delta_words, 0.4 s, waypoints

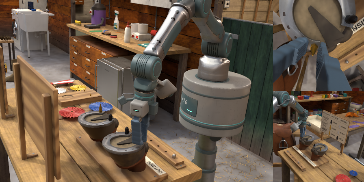R 43 486 893, 0 100 0, 40 0 91, 22. Base. Camera 622, 2 34 94, 100 -5 0

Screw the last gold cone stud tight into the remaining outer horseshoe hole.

R left 8 near 1 ccw 49 B500500500
